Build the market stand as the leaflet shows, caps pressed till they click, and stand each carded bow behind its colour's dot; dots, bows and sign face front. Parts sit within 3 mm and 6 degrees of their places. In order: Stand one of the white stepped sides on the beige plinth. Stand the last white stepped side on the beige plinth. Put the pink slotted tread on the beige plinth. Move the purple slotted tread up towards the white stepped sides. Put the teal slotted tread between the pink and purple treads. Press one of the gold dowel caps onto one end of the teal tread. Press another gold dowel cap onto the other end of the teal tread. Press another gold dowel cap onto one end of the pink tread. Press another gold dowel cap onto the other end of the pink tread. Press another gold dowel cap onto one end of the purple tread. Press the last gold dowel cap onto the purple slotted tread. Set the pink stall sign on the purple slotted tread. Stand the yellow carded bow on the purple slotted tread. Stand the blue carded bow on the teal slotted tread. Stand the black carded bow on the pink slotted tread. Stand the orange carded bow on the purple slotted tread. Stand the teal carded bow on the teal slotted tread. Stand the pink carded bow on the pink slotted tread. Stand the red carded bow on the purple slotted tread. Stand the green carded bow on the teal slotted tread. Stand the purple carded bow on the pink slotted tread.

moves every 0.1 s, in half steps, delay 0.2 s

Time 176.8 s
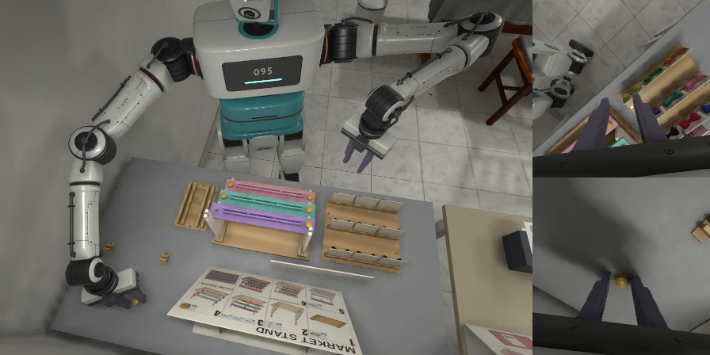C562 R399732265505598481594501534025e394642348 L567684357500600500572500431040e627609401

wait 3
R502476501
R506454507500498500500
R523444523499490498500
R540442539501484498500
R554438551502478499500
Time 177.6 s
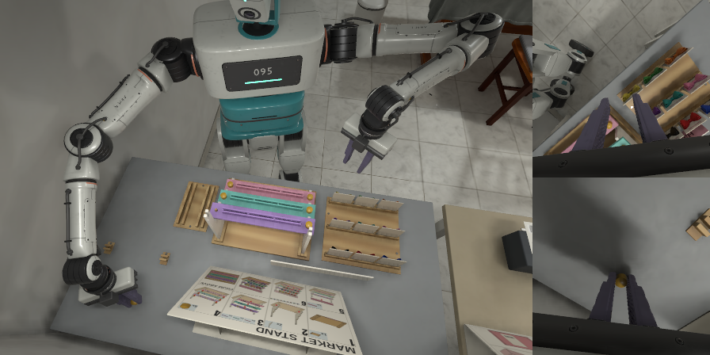C562 R400727265505598481594501534019e391639350 L567684357500600500572500431040e627609401

R563434559502474499500
R564432563502474499500e469464532 Le500500500
R564432563502474499500e476468526
R566434562504474499500e483472521
R565434561504474499500
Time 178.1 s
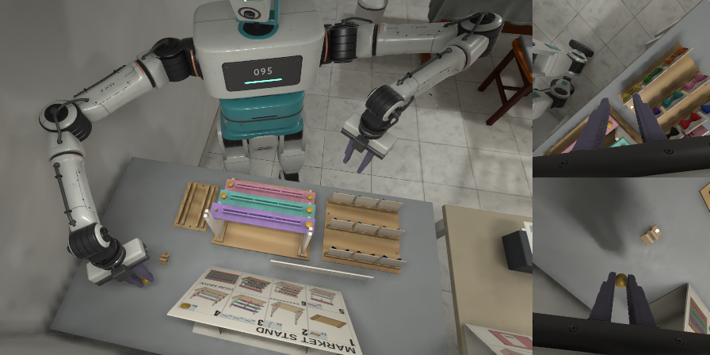C562 R414709279509598482585501553019e380629359 L567684357500600500572500431040e627609401

R565432561502472499500
R565430561501472498500
R564432563501474498500
R566432562502474499500
R566434562504474499500
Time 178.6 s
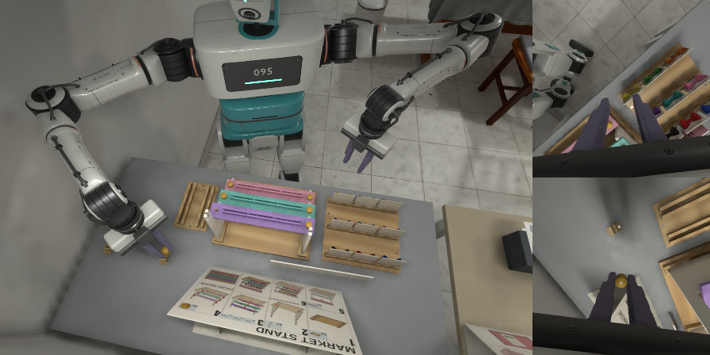C562 R432690296514598486569501573019e376623364 L567684357500600500572500431040e627609401

R563436561504474499500
R557442554502476499500e514472490
R550454546502480499500e514472490
R541472540502484499500
R535488534502486499500
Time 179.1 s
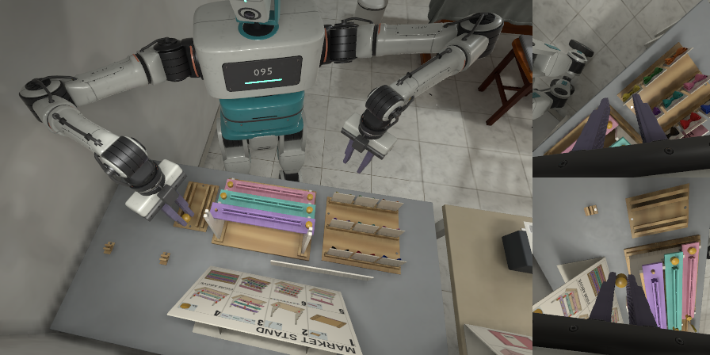C562 R449672313517598490549500587019e378616363 L567684357500600500572500431040e627609401

R532494531501486498500
R532500531499486498500
R526512526500490500500
R520524519502492499500
R512536511502494499500
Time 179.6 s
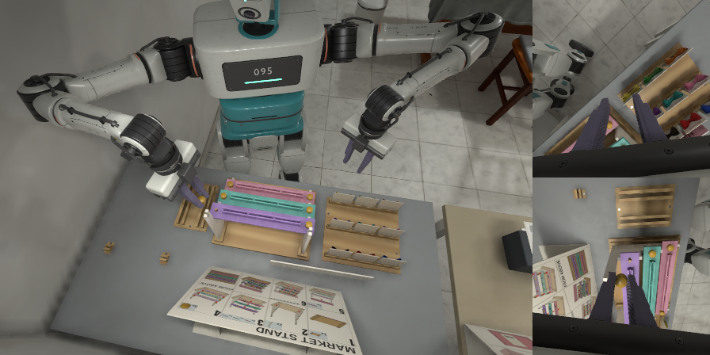C562 R459668323518598493536500593019e381613361 L567684357500600500572500431040e627609401

R506546507
R504560505500498500500
R501574504e496522499
R501566502e498518499
R501548502e499516498
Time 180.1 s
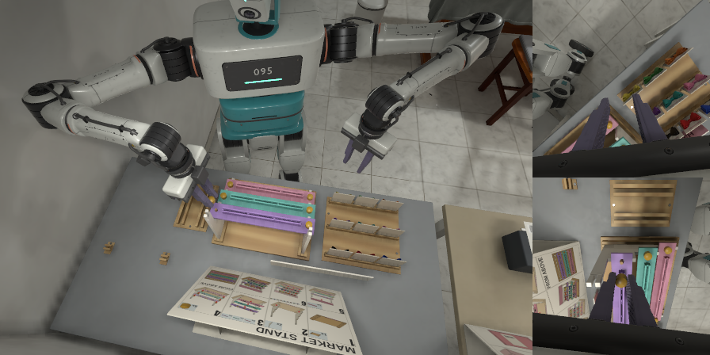C562 R463679326518598495532499595019e381617359 L567684357500600500572500431040e627609401

R501524502
hold
hold
R499500498
hold
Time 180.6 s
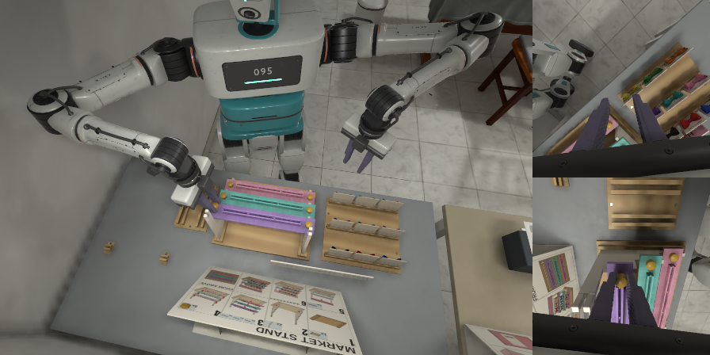C562 R463690327518598495532499595019e381621359 L567684357500600500572500431040e627609401

R499502498
R497506497
R497510497498500501500
R498510499
R500510500
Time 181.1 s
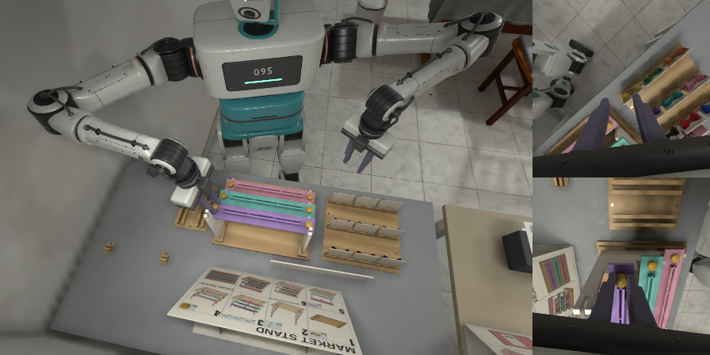C562 R462691326518598495532499595019e381621359 L567684357500600500572500431040e627609401

R500510500
R500512500
R498512501
R498512501
R498512501
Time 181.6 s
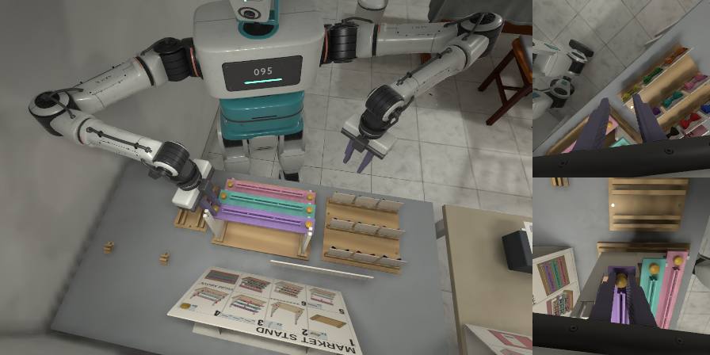C562 R462695326518598494532500595019e381622359 L567684357500600500572500431040e627609401

R496516501
R497520503
R495526504
R495530504502500501500
R499502498500500500500
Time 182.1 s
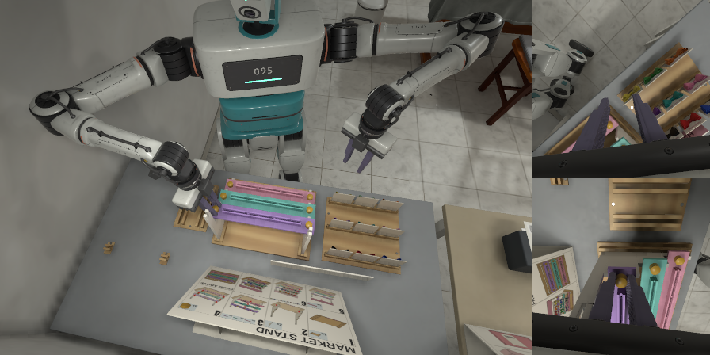C562 R462695326519598493532501595020e380623359 L567684357500600500572500431040e627609401

R498502501502500501500
R500502500
R500502500
L500500500
R500502500500500500500
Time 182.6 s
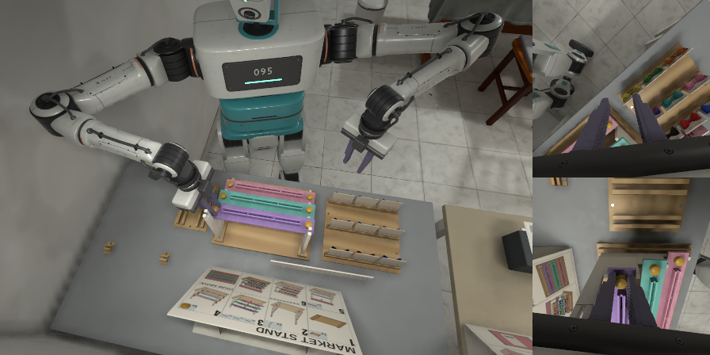C562 R462695326519598494532500595019e380623359 L567684357500600500572500431040e627609401

R500502500500500500510
R498502501500500500507
hold
hold
R501502502
hold
